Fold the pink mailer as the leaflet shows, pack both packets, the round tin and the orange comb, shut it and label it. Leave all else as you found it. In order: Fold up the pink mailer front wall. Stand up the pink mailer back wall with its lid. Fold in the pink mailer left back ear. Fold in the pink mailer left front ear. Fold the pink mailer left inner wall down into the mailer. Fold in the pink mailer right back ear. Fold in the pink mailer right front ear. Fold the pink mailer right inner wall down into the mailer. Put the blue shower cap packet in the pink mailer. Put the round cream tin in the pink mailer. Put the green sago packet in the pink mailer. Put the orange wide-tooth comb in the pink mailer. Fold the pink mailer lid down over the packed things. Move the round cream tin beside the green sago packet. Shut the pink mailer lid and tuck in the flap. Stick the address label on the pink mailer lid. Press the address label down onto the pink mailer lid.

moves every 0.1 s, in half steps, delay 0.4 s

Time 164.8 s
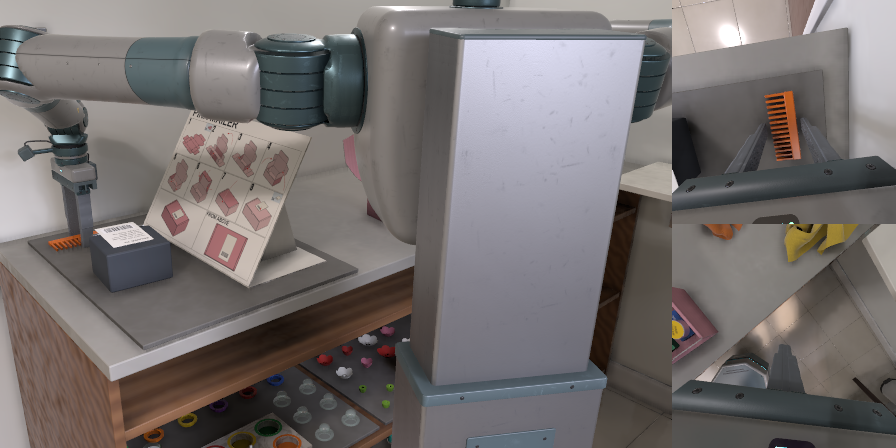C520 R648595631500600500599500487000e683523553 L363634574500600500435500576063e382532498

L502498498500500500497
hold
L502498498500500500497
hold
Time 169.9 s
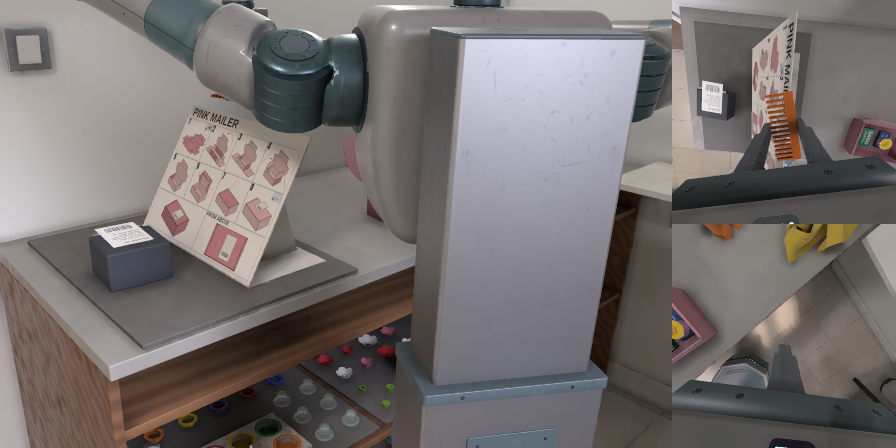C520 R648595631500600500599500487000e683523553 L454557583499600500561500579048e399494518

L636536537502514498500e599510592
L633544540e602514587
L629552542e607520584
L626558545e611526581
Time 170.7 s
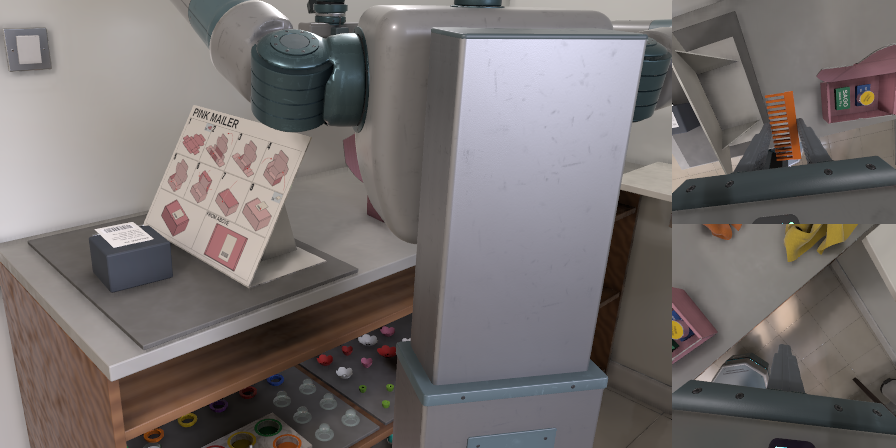C520 R648595631500600500599500487000e683523553 L499565595500600500583501556048e429492547

L608578559
L603582560
L599584565
L592588567
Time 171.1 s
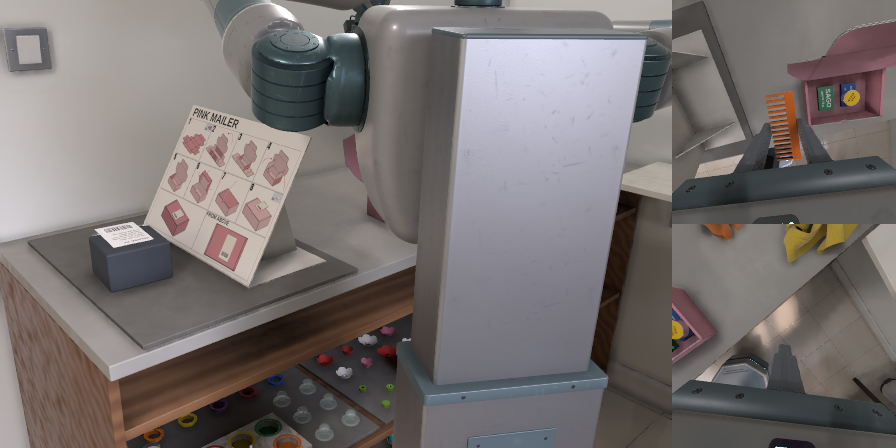C520 R648595631500600500599500487000e683523553 L519576603500600499583501556048e447497558

L581598565
L565608556
L541616538
L519622521
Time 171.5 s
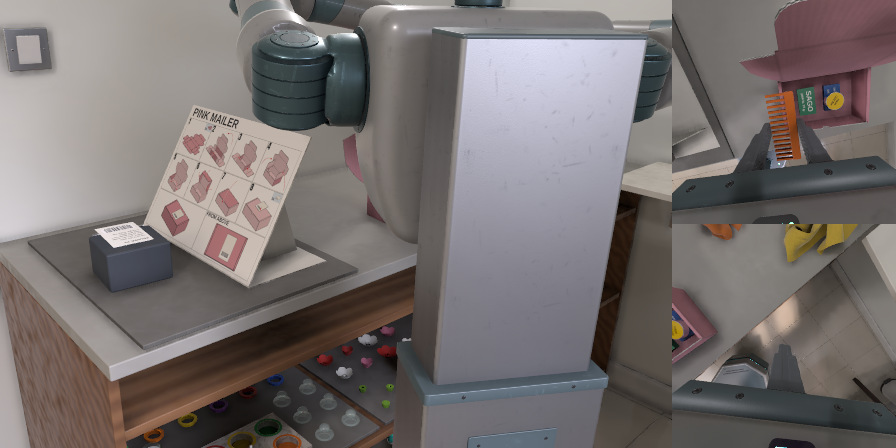C520 R648595631500600500599500487000e683523553 L536589613500600499583501556048e466507567

L504624507
L498622500e527578502
L496602499
L497576496
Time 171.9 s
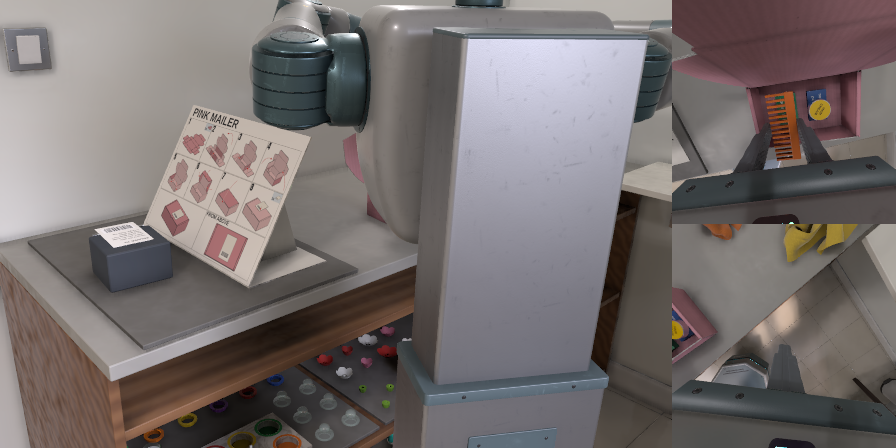C520 R648595632500600500599500487000e683523553 L549606622500600499583500555048e482521570

L497542496
L497520496500502500510
hold
hold
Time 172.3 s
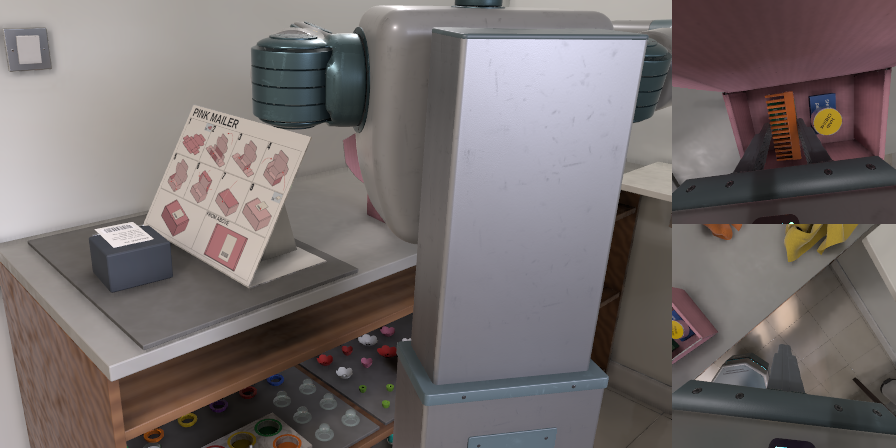C520 R648595631500600500599500487000e683523553 L549626623500600500583500556048e486533571

hold
hold
hold
hold
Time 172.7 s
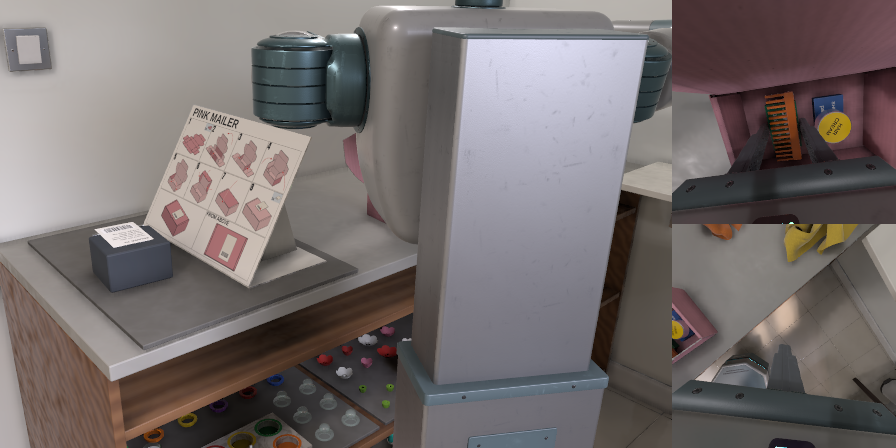C520 R648595631500600500599500487000e683523553 L549631623500600500584500555058e487537571

hold
L495496497
hold
hold
L497498496
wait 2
L497464496
L497428496
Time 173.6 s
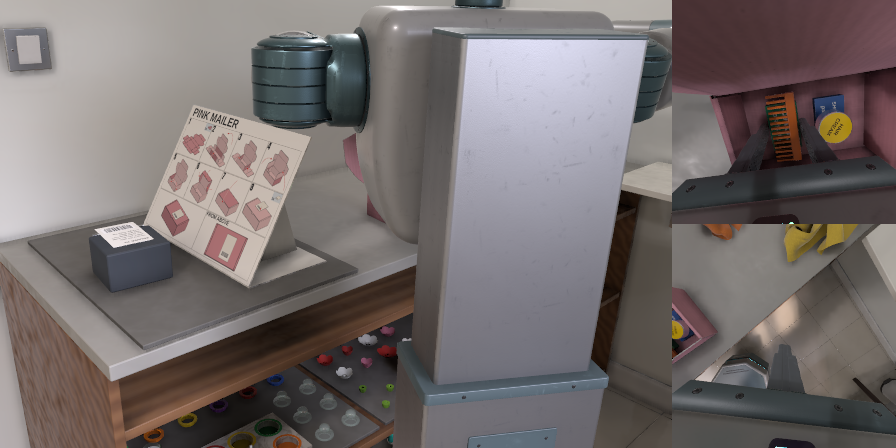C520 R648595631500600500599500487000e683523553 L549631623500600500584500555058e487537571

L500398498
L495388495
L474392481500498500500
L446402466498496498500
L418424448492488493500
L397448438485480487500
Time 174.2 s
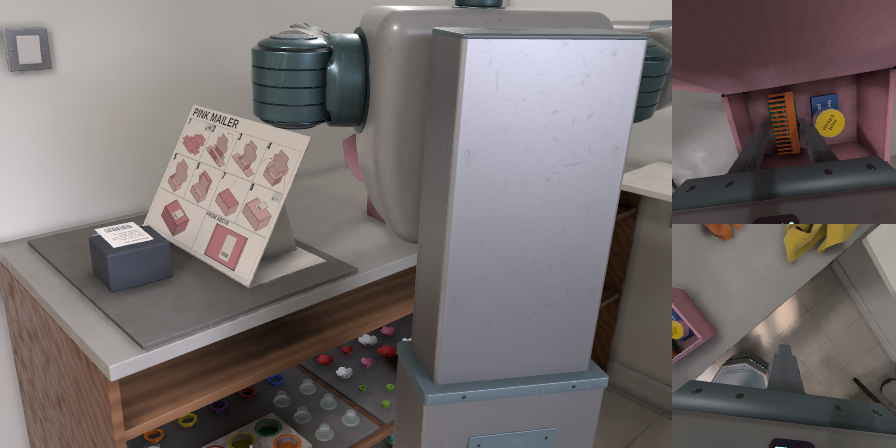C520 R648595632500600500599500487000e683523553 L549623624500600500584500555058e485531571

L386470432480472482500e353490474
L379488431475468479500e352504466
L376502436475468479500e354518459
L375512442475468479500
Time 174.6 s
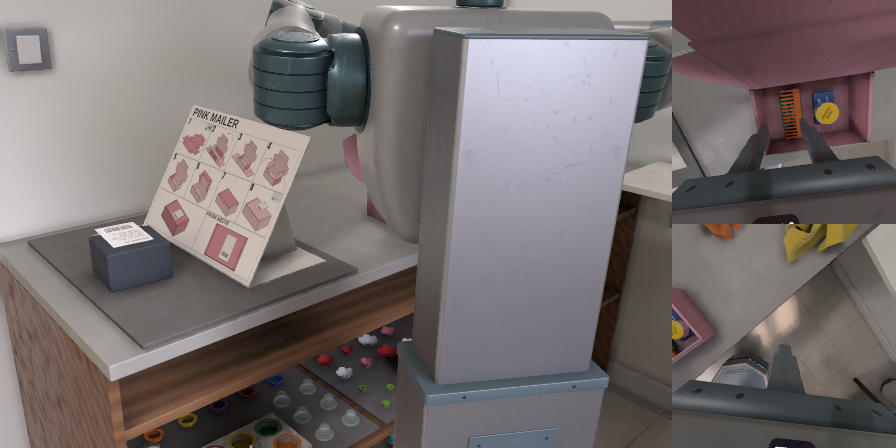C520 R648595631500600500599500487000e683523553 L543607620501600499582500557058e475520570

L374520455475468481500
L373528467475468481500
L373536480477470480500
L379538487480472482500
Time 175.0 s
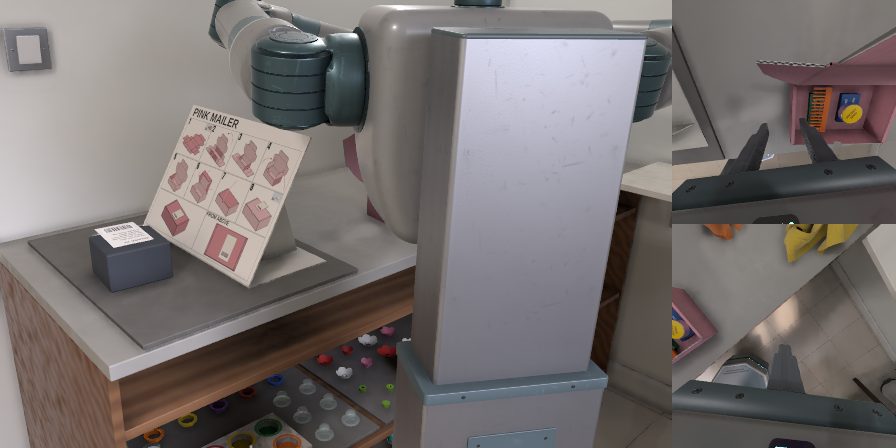C520 R648595631500600500599500487000e683523553 L524604610512599489572499569058e450519565

L412530492485480487500
L450516494
hold
hold
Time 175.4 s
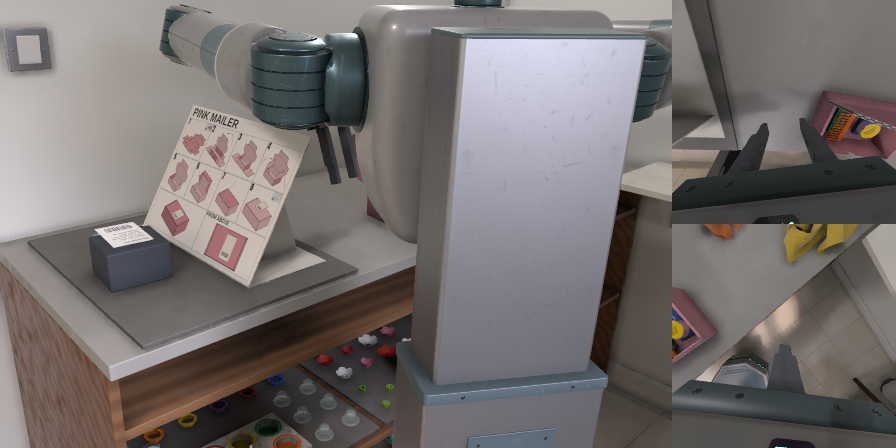C520 R648595631500600500599500487000e683523553 L504608604526595480559501581058e430526556

hold
hold
R497494496 L498494498
R497484496e495488505 L498484498e507484505
